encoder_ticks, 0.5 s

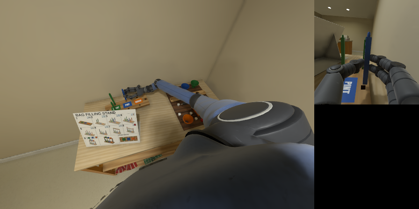R joints 34 34 -40 66 -51 45 106, 858 -137 120, 21 98 1, 98 -21 3, 8, tips 0 -16 176, 15 15 177, -15 15 178. Torso joints 920. Base. Head -31 53. Camera 121 -46 867, 51 -31 -80, -52 -85 0
2430,2440,1592,2798,1467,2560,3259,8,0,-16,176,15,15,177,-15,15,178,920,0,0,2048,1690,2650

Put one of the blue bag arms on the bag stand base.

2418,2437,1599,2800,1474,2544,3267,0,0,-1,170,15,3,172,-15,2,173,920,0,0,2048,1690,2650
